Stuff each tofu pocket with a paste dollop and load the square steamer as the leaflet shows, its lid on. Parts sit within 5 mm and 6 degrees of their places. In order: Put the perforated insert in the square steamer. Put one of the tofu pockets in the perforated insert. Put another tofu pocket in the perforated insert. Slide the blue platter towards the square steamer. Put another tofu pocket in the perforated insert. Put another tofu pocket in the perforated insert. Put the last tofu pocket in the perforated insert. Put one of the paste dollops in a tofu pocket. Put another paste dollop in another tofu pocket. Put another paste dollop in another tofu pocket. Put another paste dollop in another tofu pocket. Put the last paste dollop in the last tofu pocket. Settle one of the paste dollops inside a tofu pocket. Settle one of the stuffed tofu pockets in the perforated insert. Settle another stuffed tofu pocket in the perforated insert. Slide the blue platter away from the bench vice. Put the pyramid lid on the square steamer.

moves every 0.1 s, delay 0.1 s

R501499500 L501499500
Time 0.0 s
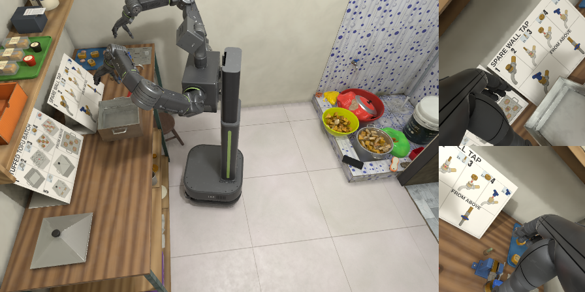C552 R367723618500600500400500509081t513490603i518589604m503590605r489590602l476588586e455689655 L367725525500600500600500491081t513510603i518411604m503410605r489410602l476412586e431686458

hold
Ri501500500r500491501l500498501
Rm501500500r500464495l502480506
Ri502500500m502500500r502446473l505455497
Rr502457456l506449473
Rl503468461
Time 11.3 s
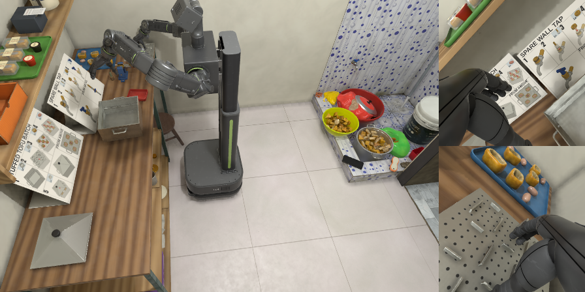C552 R354808715499600500400499492075t513496605i520583605m505583605r491534555l482533550e439749681 L371705515500600500599500512081t513510603i518411604m503410605r489410602l476412586e449666463

hold
hold
Rt500503500i500497500m500497500
Rt500505500i500495500m500495500
Rt500505500m500495500
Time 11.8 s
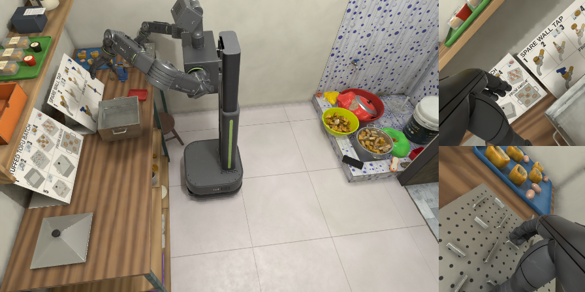C552 R354810715499600500400499492074t513496605i520583605m505583605r491534555l482533550e438751679 L372705515500600500599500512081t513510603i518411604m503410605r489410602l476412586e449666463

Rt500505500i500496500m500495500
Rt500505500i500495500m500495500
Rt499500500m500495500
Rt500501500i501500500m500499500
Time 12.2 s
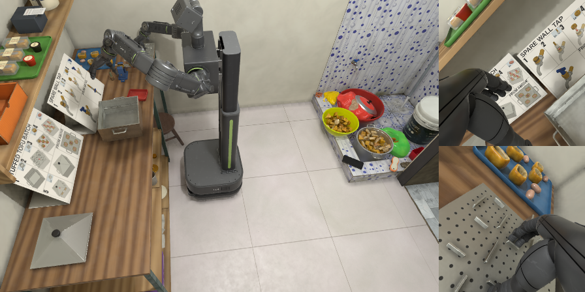C552 R354810715499600500400499492063t513501604i520576605m505576605r491534555l482533550e438751679 L371705515500600500599500512081t513510603i518411604m503410605r489410602l476412586e449666463

Rt500508500i500498500m500497500r500500499l500500499
Rt501516500i500495500m500495500r500500497l500500498
Rt501519500i499492501m500492500
Rl501500498
Rt501518499i499490500m500490499r500500498l501501498
Rr500500498
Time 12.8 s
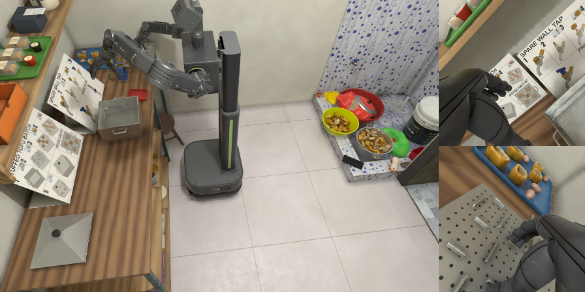C552 R354810715499600500400499492061t513503605i520576606m505576605r491534553l482533548e438751679 L372705515500600500599500512081t513510603i518411604m503410605r489410602l476412586e449666463

Rr500500498l500500498
Rt501519499i499492500m500491499r500500498l500500498
hold
Rr500500498l500501498
Re500496501
Re500490504
R501499499r500501499l500501499e499485506
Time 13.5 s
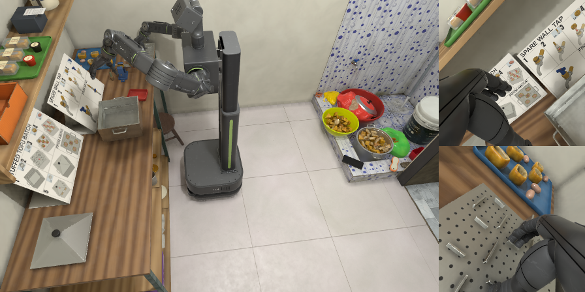C552 R354810715499600500400499492060t513503605i520575605m505575605r492534549l482534544e438751679 L372705515500600500599500512081t513510603i518411604m503410605r489410602l476412586e449666463

Re498482506
Re497482506
Re496483505
Rr500501499e496485503
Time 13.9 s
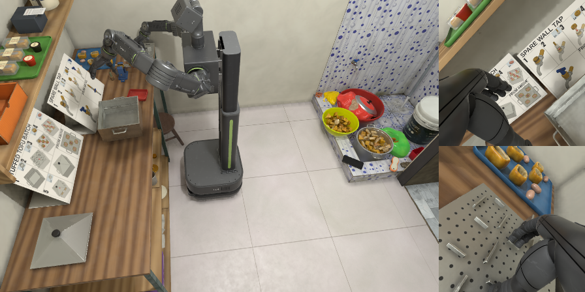C552 R354810715499600500400499492060t513503605i519575605m505575605r492535548l482535543e437745682 L372705515500600500599500512081t513510603i518411604m503410605r489410602l476412586e449666463

Re495486502
Re495487501
Re494488501
Re495488500
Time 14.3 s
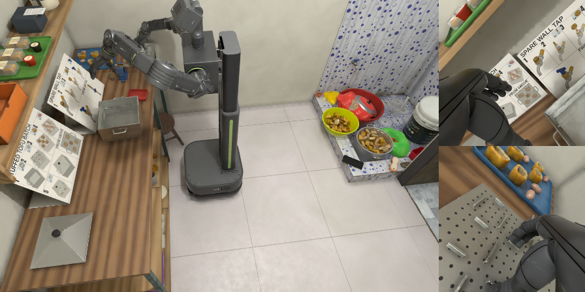C552 R354810715499600500400499492060t513503605i519575605m505575605r492536547l482535543e436740683 L371705515500600500599500512081t513510603i518411604m503410605r489410602l476412586e449666463

hold
R501494499e498490501
R501486499
R501475498
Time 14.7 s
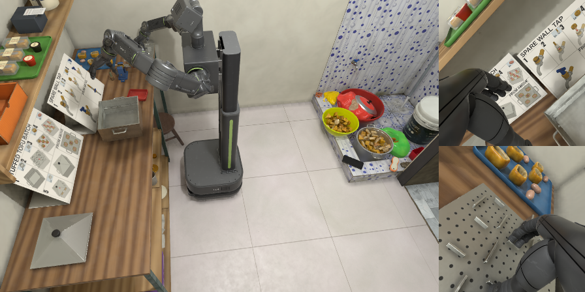C552 R354810715499600500400499492060t513503605i520575605m505575605r492536547l482535543e435737683 L371705515500600500599500512081t513510603i518411604m503410605r489410602l476412586e449666463

R502465496500499501500
R502454492500498501500
R501446488500497500500
R501442482500495500500
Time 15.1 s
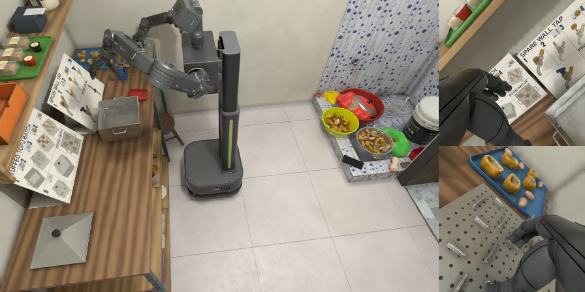C552 R354801714499600500400499491060t513503605i519575605m505575605r492536547l482535543e439731686 L371705515500600500599500512081t513510603i518411604m503410605r489410602l476412586e449666463

R501442477500494500500
R502444470500492500500
R502446465500491500500
R502450459500489500500
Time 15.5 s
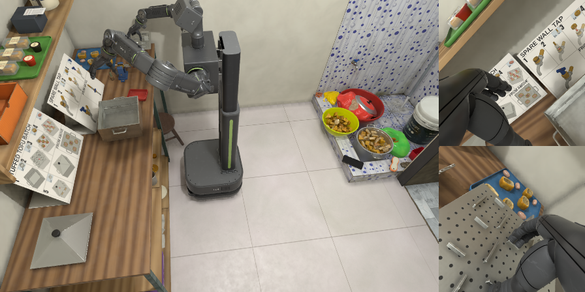C552 R354783708499600500401499485060t513503605i519575605m505575605r492536547l482535543e446724689 L371705515500600500599500512081t513510603i518411604m503410605r489410602l476412586e449666463

R501454454499487500500
R501460450499486500500
R502464446499485500500
R502468444499485500500
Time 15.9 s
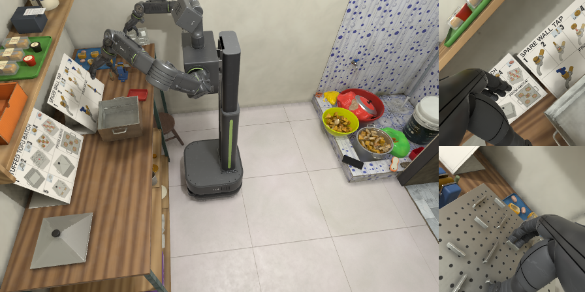C552 R354768694499600500404499472060t513503605i519575605m505575605r492536547l482535543e449720690 L371705515500600500599500512081t513510603i518411604m503410605r489410602l476412586e449666463

R502472442499484500500
R502476440500483500500
R502478439500483500500
R502481438500483500500
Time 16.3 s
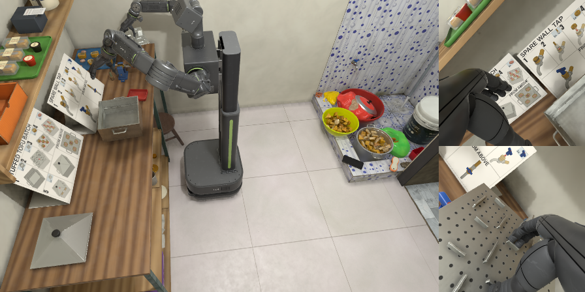C552 R354759675499600500410499456060t513503605i519575605m505575605r492536547l482535543e449720689 L371705515500600500599500512081t513510603i518411604m503410605r489410602l476412586e449666463

R502483437499483499500
R502485437499482499500
R502487437499482499500e475503493
R502489436499482500500e472503491
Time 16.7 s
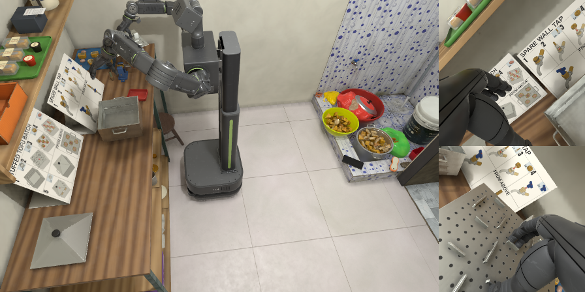C552 R354753655499600500421499439060t513503605i519575605m505575605r492536547l482535543e443721688 L371705515500600500599500512081t513510603i518411604m503410605r489410602l476412586e449666463

R503491436499483500500e471500490
R503494436500483500500
R503495437500483500500
R503497437500482500500
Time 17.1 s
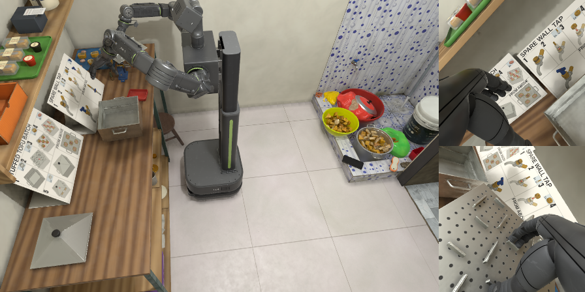C552 R355751634500600500434499425060t513503605i519575605m505575605r492536547l482535543e434722685 L371705515500600500599500512081t513510603i518411604m503410605r489410602l476412586e449666463

R502499437499483500500
R502502437499483500500t500519499i500491500
R503504437499483500500e462504473
R503506437500483500500
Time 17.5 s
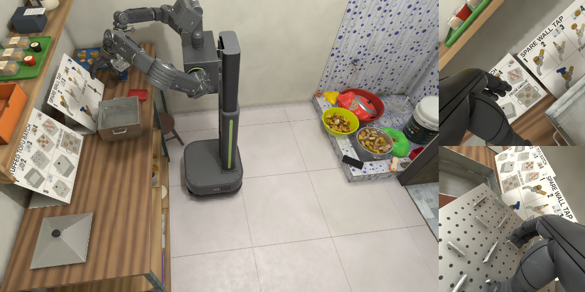C552 R355751614500600499450500413060t513503605i520575605m505575605r492536547l482535543e422724678 L371705515500600500599500512081t513510603i518411604m503410605r489410602l476412586e449666463

R503507437500483501500
R503510438500483501500
R503512439499483500500
R503514439499483500500
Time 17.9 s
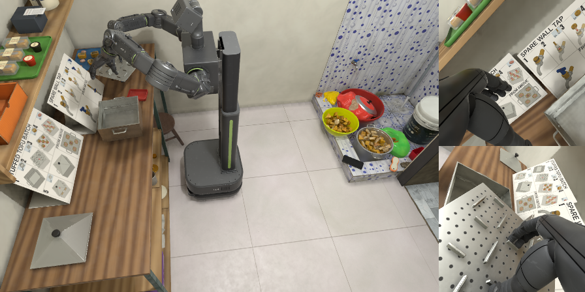C552 R355753593500600500469500405060t513503605i520575605m505575605r492536547l482535543e410725668 L371705514500600500599500512081t513510603i518411604m503410605r489410602l476412586e449666463

R503515440500483500500e470508458
R503516440500484501500e471507454
R503517440500484501500e474509452
R503519441499484501500e477510451
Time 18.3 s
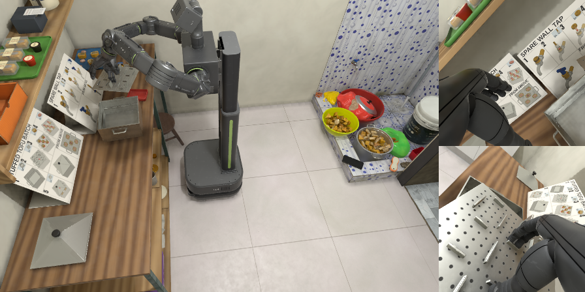C552 R355759573501600500488500401060t513503604i520575605m505575605r492536547l482535543e399728654 L371705514500600500599500512081t513510603i518411604m503410605r489410602l476412586e449666463

R502521442499484501500
R502524445499485500500
R502528448500486500500
R502529456500488501500
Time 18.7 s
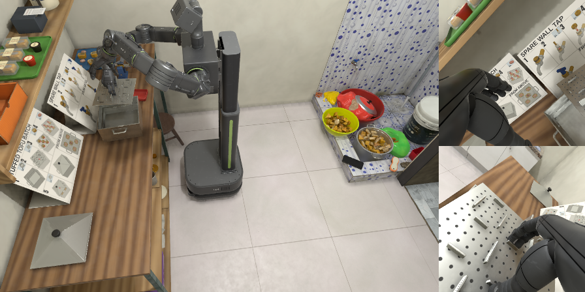C552 R356766553501600500506500400060t512503604i520575605m505575605r492536547l482535543e392732638 L371705514500600500599500512081t513510603i518411604m503410605r489410602l476412586e449666463

R502529465500490501500
R502526478
R502523488499497501500
R501515495
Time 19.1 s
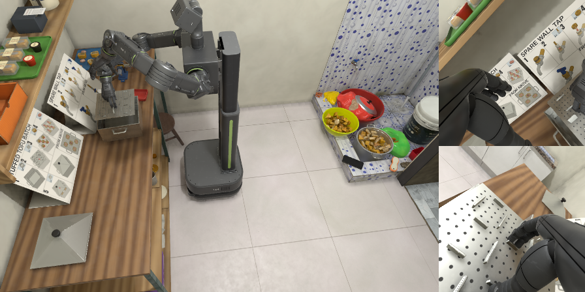C552 R356776540501600500519500402060t512503604i520575605m505575605r492536547l482535543e390737624 L371705514500600500599500512081t513510603i518411604m503410605r489410602l476412586e449666463

hold
hold
hold
Rt502519499m499491499
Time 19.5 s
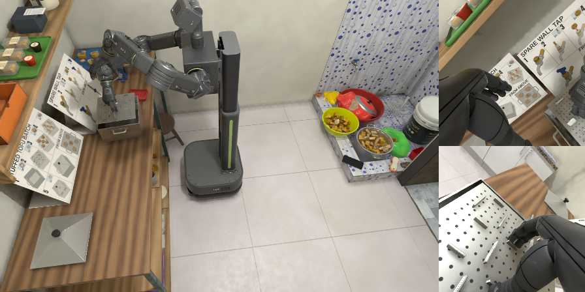C552 R356780539500600499520499402060t512503604i520575605m505575605r492536547l482535543e390739622 L371705514500600500599500512081t513510603i518411604m503410605r489410602l476412586e449666463

hold
hold
hold
R501499502
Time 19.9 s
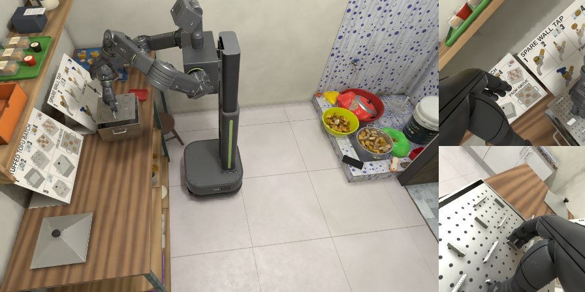C552 R356780539500600499520499402060t513503605i520575605m505575605r492536547l482535543e390739623 L371705514500600500599500512081t513510603i518411604m503410605r489410602l476412586e449666463

hold
hold
hold
R504499498500499500500
R506500495
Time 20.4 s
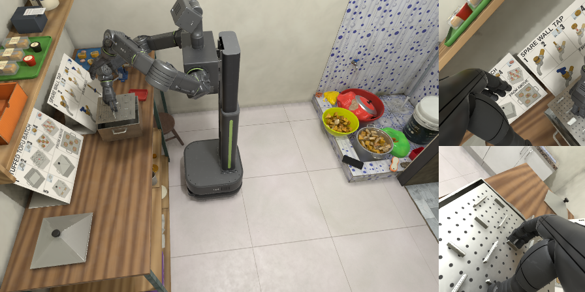C552 R356780539500600499520499402060t513503605i520575605m505575605r492536547l482535543e390739623 L371705514500600500599500512081t513510603i518411604m503410605r489410602l476412586e449666463

R509501491500498501500
R509501489
R509501490500498501500
R507501492
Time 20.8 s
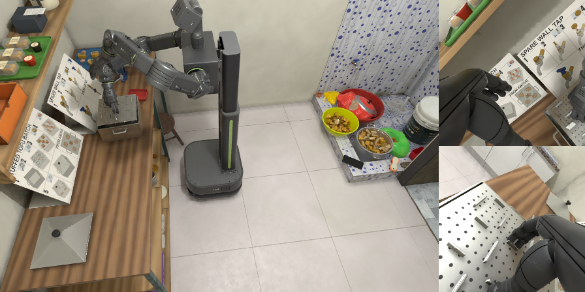C552 R358781536500600499521499402060t513503605i520575605m505575605r492536547l482535543e390739621 L371705514500600500599500512081t513510603i518411604m503410605r489410602l476412586e449666463

R505502495t500519499e499498495
R503503498
R502505500
R501507501
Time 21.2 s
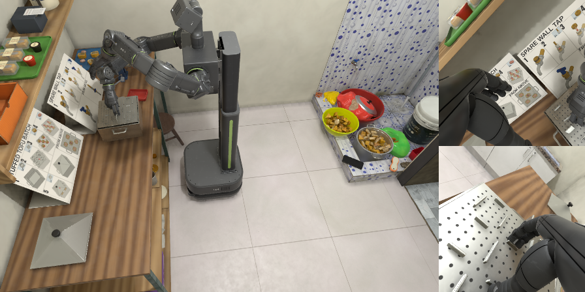C552 R359782534499600499522500403060t513503605i520575605m505575605r492536547l482535543e390739620 L371705514500600500599500512081t513510603i518411604m503410605r489410602l476412586e449666463

R501509501
R501512501
R501515501
R501517501t501513497i500490499m501490499r500501500
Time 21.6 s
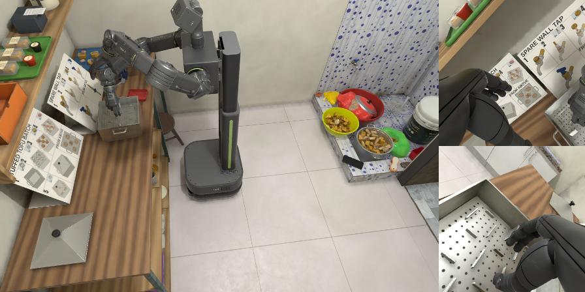C552 R359786534499600499522500403037t513518604i519568605m505567604r492536547l482535543e391741620 L372705514500600500599500512081t513510603i518411604m503410605r489410602l476412586e449666463

R501517501t499497501i500498500m501499501r500498508l501498507
R501512501t499499501i500495500m501497501
Rt499498501i500496500m500497501
R501501501t500502500l500500502
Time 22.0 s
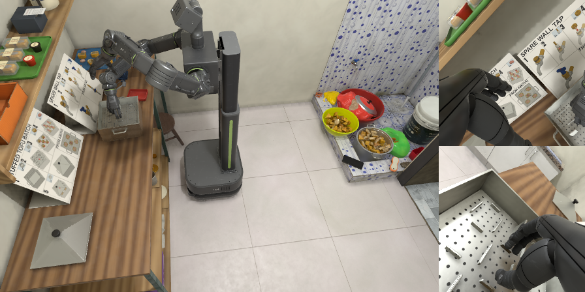C552 R359791534499600499522499403029t513521604i520562605m506563605r492534554l482533549e391744619 L371705514500600500599500512081t513510603i518411604m503410605r489410602l476412586e449666463

Rt500503500i500495500m500495500
R501499501t500503500i500496500m500495500
Rt500503500i500496500m500495500
Rt500503500i500496500m500495500
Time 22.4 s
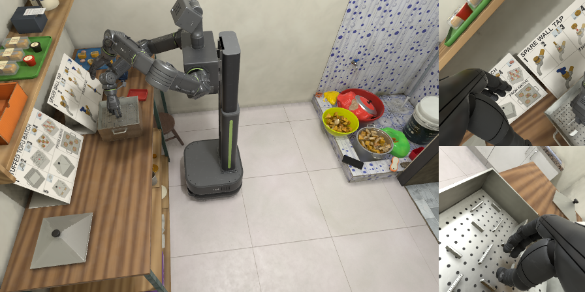C552 R359791534499600499522499403020t513524604i520556605m505557605r492534555l482533550e391744619 L372705514500600500599500512081t513510603i518411604m503410605r489410602l476412586e449666463

Rt500503500i500496500m500495500
Rt500503500i500496500m500495500
Rt500503500i500496500m500495500
Rt500503500i500496500m500495500
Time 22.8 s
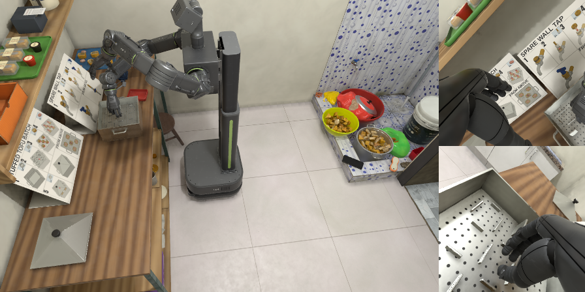C552 R359791534499600499522499403011t513527604i520551605m505551605r492534555l482533550e391744619 L372705514500600500599500512081t513510603i518411604m503410605r489410602l476412586e449666463

Rt500503500i500495500m500495500
Rt500504500i500495500m500495500
Ri500495500m500495500
R501496501t499494500i500507500m500508500
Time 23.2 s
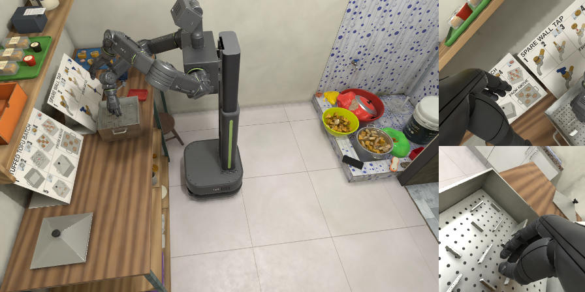C552 R359791534499600499522499403001t513531604i520545605m505545605r492534555l482533550e391744619 L372705514500600500599500512081t513510603i518411604m503410605r489410602l476412586e449666463

R501488501t499488500i500515500m500516500
R501479501t500487500i500515500m500516500
R501469500t500492500
R502467500
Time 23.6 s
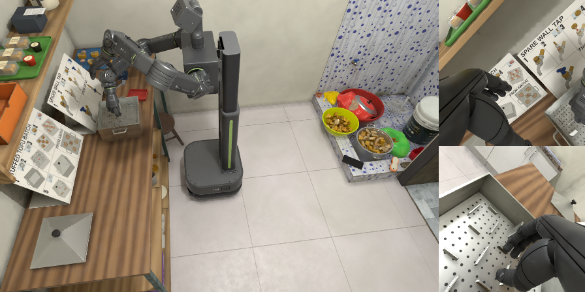C552 R359787534499600499522500402026t513520604i520559606m506559605r492534555l482533550e391743619 L371705514500600500599500512081t513510603i518411604m503410605r489410602l476412586e449666463

R502473500
R501483501
R501492501
hold
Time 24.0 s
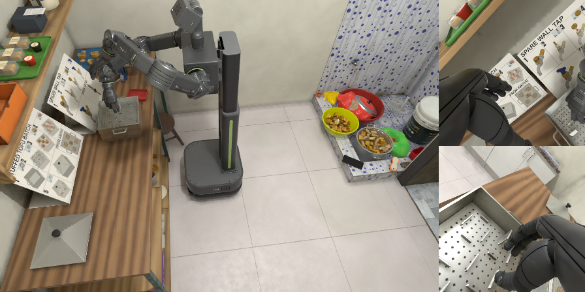C552 R359779534499600499522499402030t513518604i520560606m506561605r492534555l482533550e390739620 L372705514500600500599500512081t513510603i518411604m503410605r489410602l476412586e449666463

hold
hold
B500498504
B501492516
B503483533
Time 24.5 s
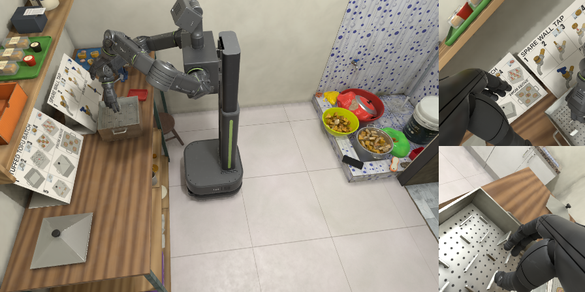C552 R359779534499600499523500403030t513518604i520560606m506561605r492534555l482533550e390738620 L372705514500600500599500513081t513510603i518411604m503410605r489410602l476412586e449666463

B505474550
B507467562
B508464567
B507466565
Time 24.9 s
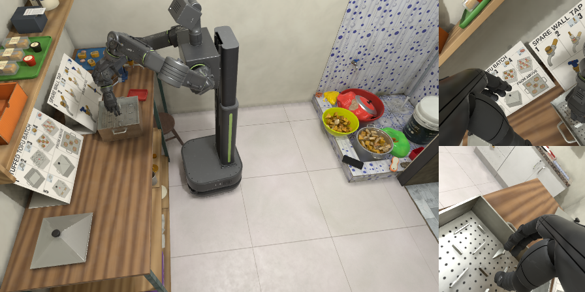C552 R362778526499600499537499407030t513518604i520560606m506561605r492534555l482533550e380738616 L377705508500600500596500527081t513510603i518411604m503410605r489410602l476412586e459666468

B506471557
B504478543
B502487525
hold
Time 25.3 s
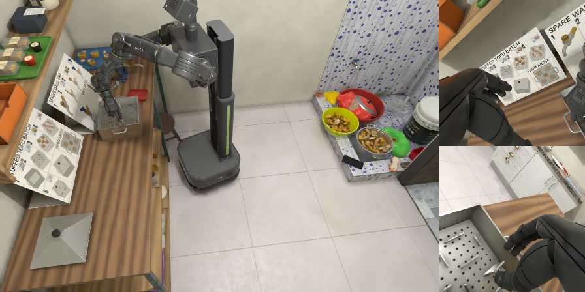C552 R364779518500600499550499414030t513518604i520560606m506561605r492534555l482533550e369738609 L382705503500600500591500541081t513510603i518411604m503410605r489410602l476412586e471666476

hold
hold
hold
hold
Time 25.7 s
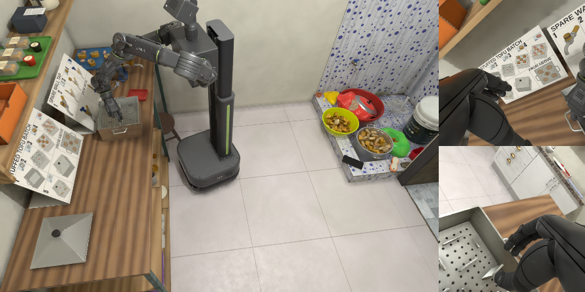C552 R365778518499600499551500414030t513518604i520560606m506561605r492534555l482533550e368738609 L383705502500600500591500542081t513510603i518411604m503410605r489410602l476412586e472666477

hold
R498498510500503500500
R494497520500507500500t500497500i500503500m500502500
R488495535499513500500t500492500i500508500m500508500
